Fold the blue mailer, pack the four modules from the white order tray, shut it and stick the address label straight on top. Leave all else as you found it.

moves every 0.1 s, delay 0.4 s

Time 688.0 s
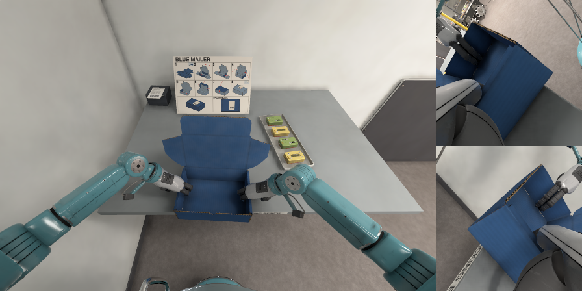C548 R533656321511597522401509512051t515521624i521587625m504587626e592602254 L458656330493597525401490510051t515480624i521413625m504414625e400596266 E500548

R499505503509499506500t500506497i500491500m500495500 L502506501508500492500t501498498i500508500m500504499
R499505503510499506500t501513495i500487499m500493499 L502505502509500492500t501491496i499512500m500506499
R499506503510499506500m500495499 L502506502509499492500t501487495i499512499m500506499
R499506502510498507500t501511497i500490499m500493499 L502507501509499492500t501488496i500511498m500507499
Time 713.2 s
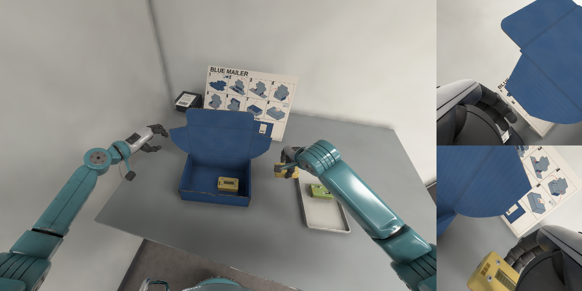C548 R556631338505600499511500599044t515517624i521576625m504577625e594600257 L444623365537577552456564437036t515479624i521427625m504427625e403602256 E500548

R447503498500500500500
R447510501t500520496m500493498
R449516503500501502500e462501508
R451521504501501503500e465499505
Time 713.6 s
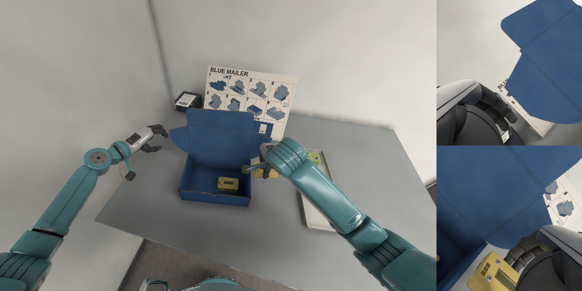C548 R535626334508600500510499600044t515517624i521576625m504577625e580603264 L444624365537577552456564437036t515479624i521427625m504427625e403602256 E500548

R453526506501501503500
R455529508500501504500
R457532508500501504500e473491510
R458534509500501504500e478485518
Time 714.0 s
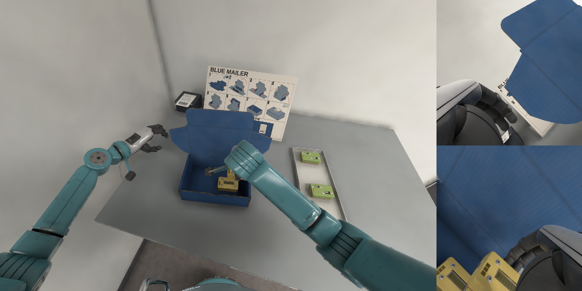C548 R510630335507600500511500599044t515517624i521576625m504577625e559604269 L444624365537577552456564437036t515479624i521427625m504427625e403602256 E500548

R469534508500501504500e485484518
R485532504e494489513
R498524501e502494507
R502513500e503498503
